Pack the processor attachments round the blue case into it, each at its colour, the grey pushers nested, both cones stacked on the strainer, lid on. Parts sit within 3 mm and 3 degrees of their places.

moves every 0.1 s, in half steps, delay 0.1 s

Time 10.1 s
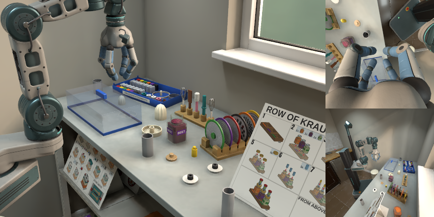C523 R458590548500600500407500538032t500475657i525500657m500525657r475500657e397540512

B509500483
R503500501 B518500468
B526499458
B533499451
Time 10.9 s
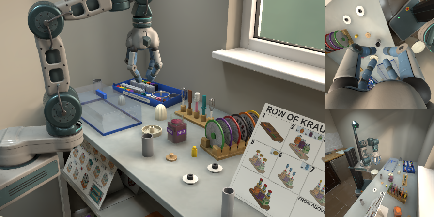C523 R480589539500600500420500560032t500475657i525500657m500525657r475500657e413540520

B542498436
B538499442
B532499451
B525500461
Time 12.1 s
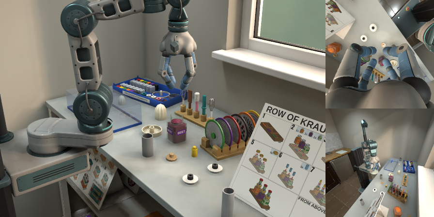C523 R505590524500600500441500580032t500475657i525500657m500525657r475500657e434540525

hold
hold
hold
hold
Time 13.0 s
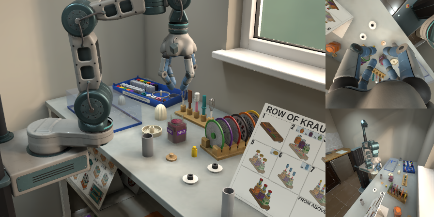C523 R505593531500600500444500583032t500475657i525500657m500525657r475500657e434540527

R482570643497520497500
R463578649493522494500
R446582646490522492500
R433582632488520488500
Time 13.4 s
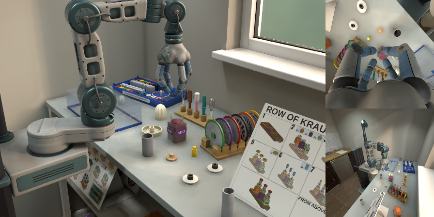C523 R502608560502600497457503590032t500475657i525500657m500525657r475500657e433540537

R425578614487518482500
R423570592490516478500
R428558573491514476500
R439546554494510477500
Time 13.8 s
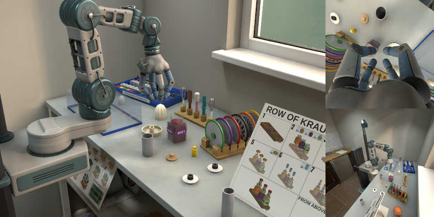C523 R487625585513598487471516594032t500475657i525500657m500525657r475500657e429540547

R451534538497506479500
R465524525499504483500
R478514514499502489500
R490506507500500496500
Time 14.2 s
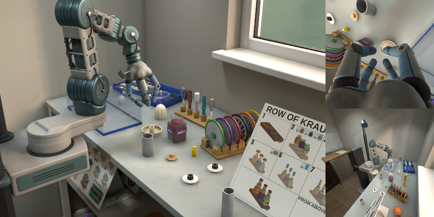C523 R476633594527595482480524595032t500475657i525500657m500525657r475500657e425541553

hold
hold
hold
R507522506
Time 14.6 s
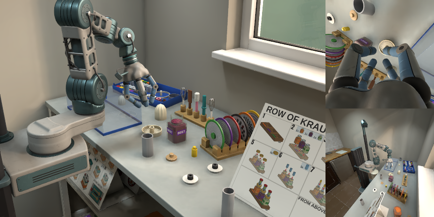C523 R475634594529594482481524595032t500475657i525500657m500525657r475500657e424541553

R516548510
R523570516
R524578518
R518566516
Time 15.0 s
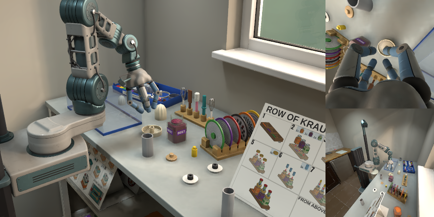C523 R478643597529594482481525595032t500475657i525500657m500525657r475500657e428540561

R512546512
R505524506
R503510501
hold
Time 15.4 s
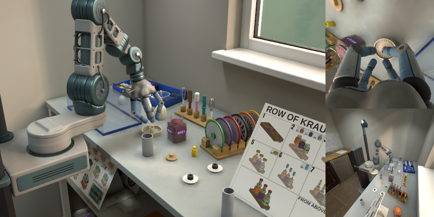C523 R481653599529594482481524595032t500475657i525500657m500525657r475500657e433541571

hold
hold
R498514501
R499528503
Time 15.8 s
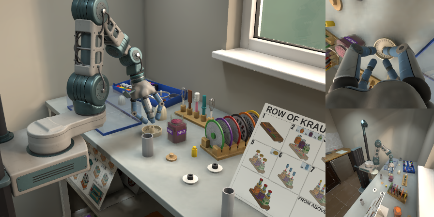C523 R481654599529594482480524595032t500475657i525500657m500525657r475500657e434541571

R501536502
R501536502
R500534500
R500528500
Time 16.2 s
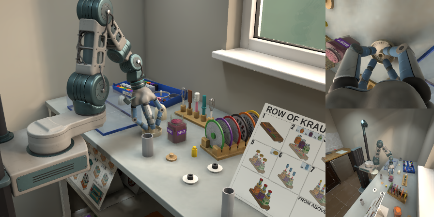C523 R481662599529594482480524595032t500475657i525500657m500525657r475500657e437543577

hold
R499504498
Ri501500501
Ri502500501
Rt500505500i497500501m500497501r504500500
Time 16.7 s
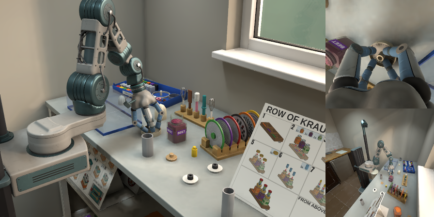C523 R481664599529594482481524595031t500475657i524500657m500524657r475500657e438544579

Ri496500500
Rt500505500m500496500r505500500
Rt500505500i495500500m500495500r505500500
Rt500505500m500501500r505500500
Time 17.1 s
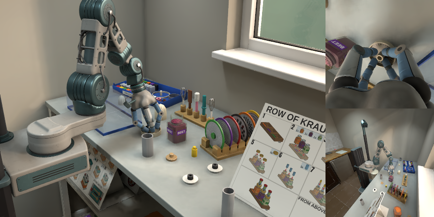C523 R481664599529594482480524595022t500480657i521500657m500521657r479500657e438544579

Rt500505500i501500500m500501500r505500500
Rt500500499r505500500
Rt500502499i497500499m500496499r502500499
Rt500505498i491500497m500491497r506500497
Rt500505498m500493497
Rt500504498i494500498m500495498r504500497
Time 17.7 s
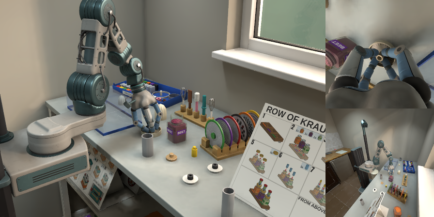C523 R481664599529594482480524595017t500483657i519500657m500519657r483500657e438544579

R500490500
R501478502500498500500
R506454508500492500500r505500498
R513432518500486500500i494500497m500494498
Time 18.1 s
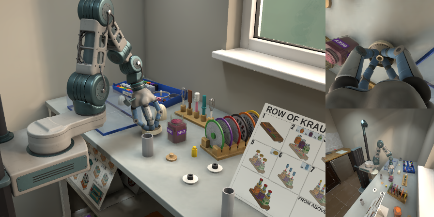C523 R481661600529594483479524595017t500484657i519500657m500519657r483500656e437543577

R522422534500476500500i493500497
R527424549500466500500i492500497m501493497r505500498
R528436562500462500500t500504498i492500496m501492496r506500497
R526448572499462498500m501492496
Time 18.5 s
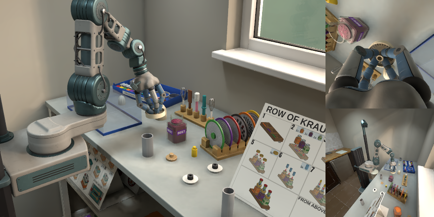C523 R486645608532594489461523589016t500484657i518500657m500519657r483500657e434541569

R521460580499462498500
R516470587500460500500m501493497
R512480593500460500500
R510490599500462500500
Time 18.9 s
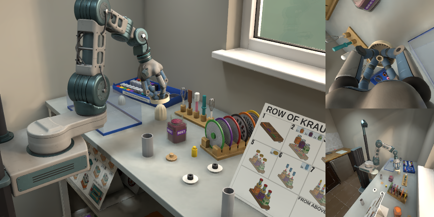C523 R490637626534594498437524574016t500484657i518500657m500519657r483500657e435542573

R506498605502462499500
R504504606502462499500
R502510605502460499500
R502516605502460499500
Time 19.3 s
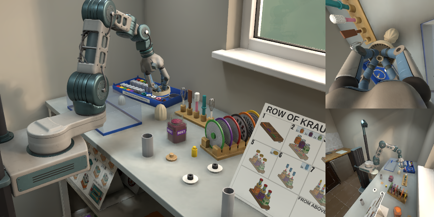C523 R491637648533594507419524553016t500484657i518500657m500519657r483500657e439546585

R501520603502462499500t500503499i492501497m501492497r506501498
R501522598502462499500
R500524597502460499500i492501497m501492497r506501498
R501526594504460498500i492501496m501492496r506501497
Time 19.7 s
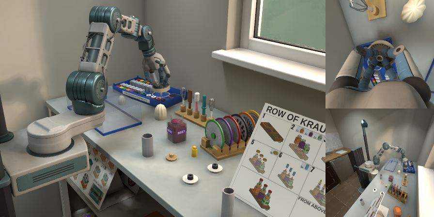C523 R492641670529594516407524527016t500484657i518500657m500519657r483500657e442554598

R501528594504462498500
R501530594503462501500
R501532594503462501500i492501496m501493496r505501497
R501530590502464499500i492501496m501493496r505501497
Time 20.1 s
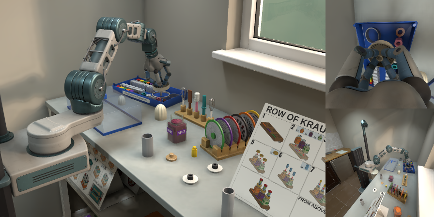C523 R492648691523594524403524499016t500484657i518500657m500519657r483500657e446566611

R500524568502470499500i492501496m501493496
R499516547502478499500m501492497r505501498
R503508525i492501496m501492497r505501498
R501504513i492501496m501492497r505501498
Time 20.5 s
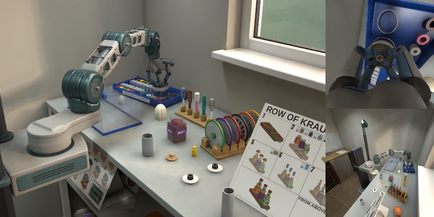C523 R491652704518594528405524480016t500484657i518500657m500519657r483500657e448581621

R501502506503500501500m501492497r506501498
Ri492501496m501492496
R502498499502500499500i492501496m501492496
Ri492501496m501492496r506501497
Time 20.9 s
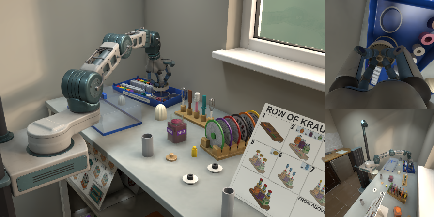C523 R492653705518594529405524480016t500484657i518500657m500519657r483500657e448584622

Ri492501496m501493496r505501497
Ri492501496m501493496r505501497
Ri492501496m501492496
R500500500m501492497r505501498
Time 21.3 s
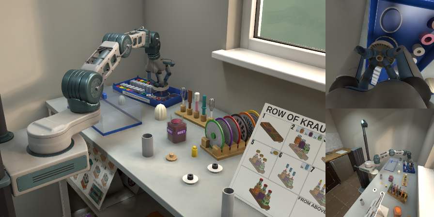C523 R492652705518594529405524480016t500484657i518500657m500519657r483500657e448583621

R501502502498500501500i492501496m501492497r505501498
R502508504493500503500i492501496m501492497r505501498
R503510505490500507500m501492497r505501498
R498510501492500506500m501492497r506501498e494600529
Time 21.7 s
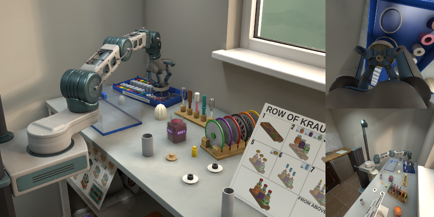C523 R492653705516595526405522480016t500484657i518500657m500519657r483500657e448587623

Ri492501496m501492496e491556513
Ri492501496m501492496
Ri492501496m501492496r505501497
Ri492501496m501492496r505501497
